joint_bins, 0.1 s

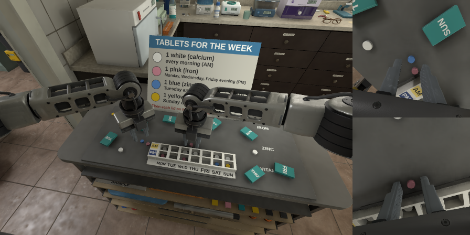R joints 74 6 -98 74 -103 77 -105, 448 21 26, 0 0 -100, -7 -100 0, 31. L joints 60 46 -75 102 -111 87 -82, 429 200 53, 0 0 -100, 70 -72 0, 31. Torso joints 415. Base. Camera 118 15 508, 67 13 -73, 18 -98 0

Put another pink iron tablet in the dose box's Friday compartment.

128 128 128 128 128 128 128 20 128 128 128 128 128 128 128 71 128 128 128 128
